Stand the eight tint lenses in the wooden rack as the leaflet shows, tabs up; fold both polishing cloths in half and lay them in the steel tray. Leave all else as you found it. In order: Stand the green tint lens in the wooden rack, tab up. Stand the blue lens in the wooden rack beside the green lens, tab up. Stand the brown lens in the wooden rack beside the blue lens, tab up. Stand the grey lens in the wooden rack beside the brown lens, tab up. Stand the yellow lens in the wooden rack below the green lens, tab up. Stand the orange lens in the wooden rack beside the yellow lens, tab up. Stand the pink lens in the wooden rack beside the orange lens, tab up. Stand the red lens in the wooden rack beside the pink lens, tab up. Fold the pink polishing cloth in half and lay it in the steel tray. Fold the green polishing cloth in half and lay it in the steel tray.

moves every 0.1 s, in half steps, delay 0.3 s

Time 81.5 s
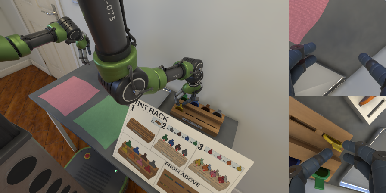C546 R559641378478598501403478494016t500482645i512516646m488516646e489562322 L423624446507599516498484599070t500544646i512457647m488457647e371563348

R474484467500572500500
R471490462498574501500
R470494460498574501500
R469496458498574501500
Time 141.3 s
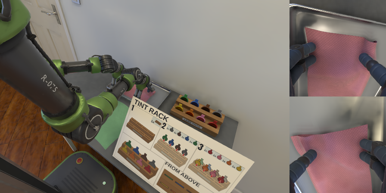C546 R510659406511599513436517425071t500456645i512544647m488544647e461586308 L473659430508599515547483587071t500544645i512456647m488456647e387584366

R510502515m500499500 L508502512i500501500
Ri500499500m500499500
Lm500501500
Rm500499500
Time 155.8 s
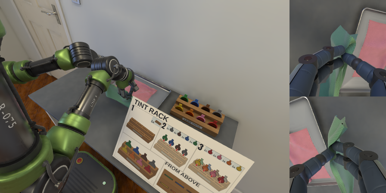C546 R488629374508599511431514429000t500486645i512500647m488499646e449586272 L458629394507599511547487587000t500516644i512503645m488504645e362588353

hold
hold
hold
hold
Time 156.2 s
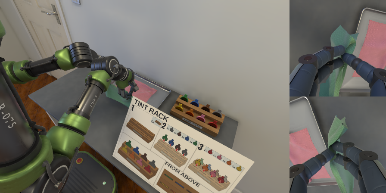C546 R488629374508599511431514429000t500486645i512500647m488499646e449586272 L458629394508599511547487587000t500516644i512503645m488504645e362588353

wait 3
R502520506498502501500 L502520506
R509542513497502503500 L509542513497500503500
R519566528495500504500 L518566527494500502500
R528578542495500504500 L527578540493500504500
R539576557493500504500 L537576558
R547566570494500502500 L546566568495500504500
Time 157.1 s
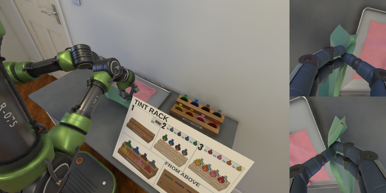C546 R489634376507599510430512429000t500486645i512500647m488499646e450586275 L459634396507599510547488587000t500516644i512503645m488504645e364588354

R554550578494500502500 L551552577495500504500
R557540581495500504500 L555540582494500502500
R556528583 L558530585496500501500
R558522585497500503500 L556522586497500503500
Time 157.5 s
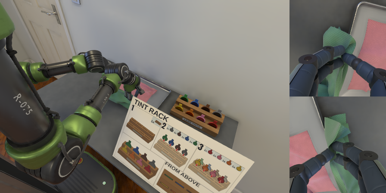C546 R497646386505600506430507429000t500486645i512500647m488499646e453588288 L466646406504600506547493588000t500516644i512503645m488504645e375587358

R559516586 L556516586497500503500
R558516585497500503500 L556516586
R554520578497500503500 L553520579496500501500
R546528568494500502500 L546528568496500501500
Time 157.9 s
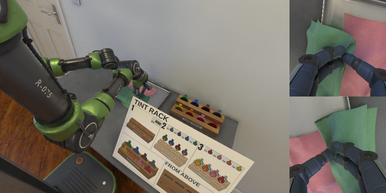C546 R506651400503600504430504429000t500486645i512500647m488499646e460587305 L476651420502600503547496588000t500516644i512503645m488504645e389584366

R539530557 L539530557495500504500
R533528548497500503500 L532530549497500503500
R527522540 L527522540
R523514536498500501500 L522514534
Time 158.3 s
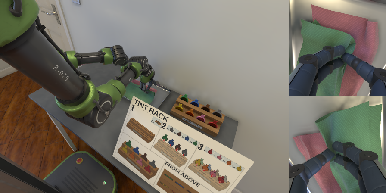C546 R514655412501600501430501429000t500486645i512500647m488499646e467582321 L484655432501600501547499588000t500516644i512503645m488504645e402577375

R514506522 L514504522
R508500512 L506500510500500500500
hold
hold
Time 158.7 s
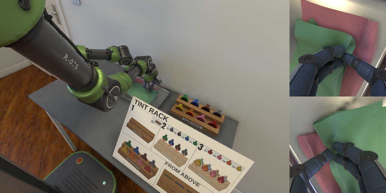C546 R518658418500600499430499429000t500486645i512500647m488499646e472578329 L488658438500600500548500588000t500516644i512503645m488504645e410570381

hold
hold
hold
Ri500494497
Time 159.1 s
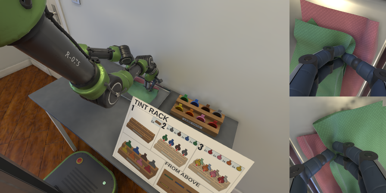C546 R519658418500600499430500429000t500486645i512500647m488499646e472578330 L489658439500600500548500588000t500516644i512503645m488504645e411570382

Rt500504498i500500499m500501499 Lt500497499i500498500m500497500
Rt500496499i500513500m500514500 Lt500499500i500488501m500487501
Rt500491500i500521500m500521500 Lt500501501i500481501m500481501
Rt500490501i500521500m500522500 Lt500503502i500482502m500482502
Ri500514500m500514500 Li500488501m500488501
Rm500507501
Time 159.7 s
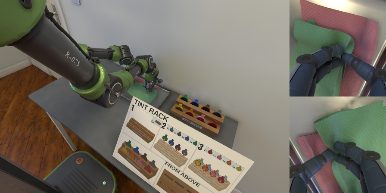C546 R519658418500600499430500429007t500484644i512508646m488508646e472578330 L489658439500600500548500588004t500516644i512495646m488495646e411570382

hold
R500498500 L498498501
R509496513503500497500 L507494515502500499500
R518488527506500495500 L518488527505500496500
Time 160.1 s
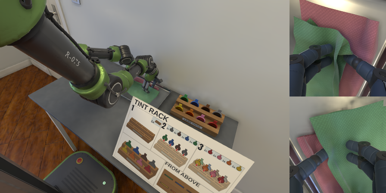C546 R519658418500600499430500429027t500477645i512522646m488522647e472578330 L489658439500600500548500588018t500518646i512483647m488483647e411570382

R519464528510500494500 L521464530509500492500
R514436522513500491500 L514438522515500490500
R505406509516500488500 L504406510518500487500
R496384493519500486500t500495500i500504500m500504499 L490384495519500486500t500504500i500496500m500496500
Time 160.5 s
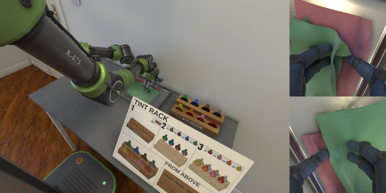C546 R522656422502600503430504429028t500477645i512522646m488522647e473576332 L492656443502600503548497588018t500518646i512483647m488483647e413568384

R491384453516502488500t500487500i500513500m500513499 L456384474516500488500t500512500i500488500m500488500
R488396410513504491500t500484500i500516500m500516500 L419396456513500491500t500520500i500480500m500480500
R489408372509506495500t500487500 L384410442t500518500i500481500m500481500
R488416349506506498500 L364416435506500498500
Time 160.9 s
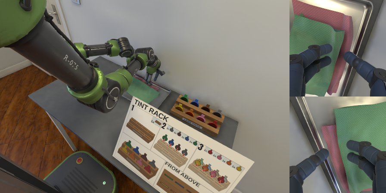C546 R522639420509599513430515430041t500470645i512528646m488528646e469581324 L489639442509599513547485587031t500525646i512477647m488477647e403576377

R487420342504508499500 L354420433504500499500
R485426346503508500500 L357426433
R486440371m500501500 L382438443502500499500
R488456404500504500500 L411454458
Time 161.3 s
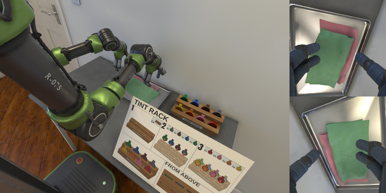C546 R521626400511598516428519433060t500460645i512538646m488538647e461587304 L471627434511598516546480586060t500539646i512462647m488462647e383585365

R494474441 L446472475
hold
hold
hold
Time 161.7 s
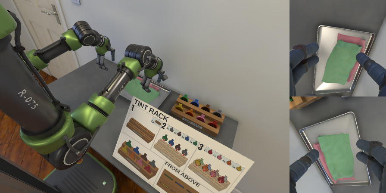C546 R519618383512598517427520435061t500460645i512538646m488539647e454588291 L455618426512598517546479586062t500540646i512461647m488461647e369588357

hold
hold
hold
hold
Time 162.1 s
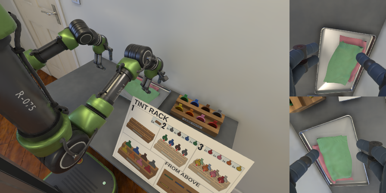C546 R519618382512598516426520435061t500460645i512538646m488539647e454588290 L454618426512598517546480586062t500540646i512461647m488461647e368588357

R497498497
hold
hold
hold
hold
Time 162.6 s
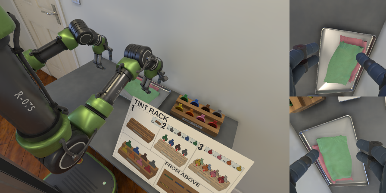C546 R519618381512598516426520435061t500460645i512538646m488539647e454588290 L454618426512598517546480586062t500540646i512461647m488461647e368588357

hold
hold
hold
hold
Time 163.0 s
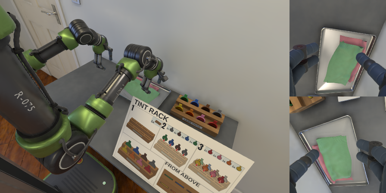C546 R519618381512598516426520435061t500460645i512538646m488539647e454588290 L454618426512598517546480586062t500540646i512461647m488461647e368588357

hold
hold
hold
hold
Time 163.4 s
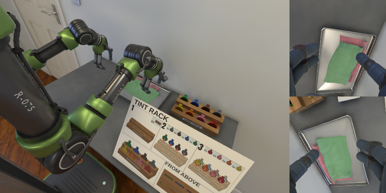C546 R519618381512598516426520435061t500460645i512538646m488539647e454588290 L454618426512598517546480586062t500540646i512461647m488461647e368588357

done
